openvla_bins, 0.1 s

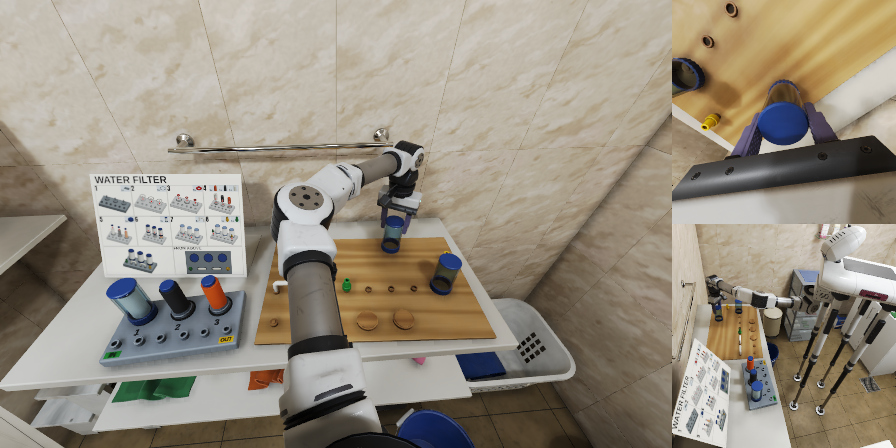R 176 7 778, -1 78 62, -90 -27 34, 55. Base. Head 20 39. Camera 1428, 0 -78 -63

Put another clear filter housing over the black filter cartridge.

117 125 119 128 115 117 105 128 128 128 128 128
